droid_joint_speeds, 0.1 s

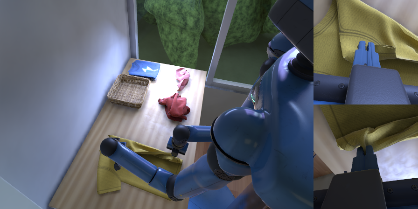R joints -52 -1 113 -6 -112 -55, 307 39 45, 8 -7 -99, 96 26 6, 4. L joints 10 11 98 27 -98 -56, 546 198 68, 24 -41 -88, -80 -60 6, 4. Torso joints 661. Base. Camera 90 542 1036, 37 -54 -75, -80 -59 3

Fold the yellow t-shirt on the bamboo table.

[0.08, -0.16, 0.35, 0.05, 0.07, -0.14, 0.98, -0.28, 0.06, 0.41, -0.27, -0.23, 0.05, 0.99, 0.000, 0.000, 0.000, 0.00]
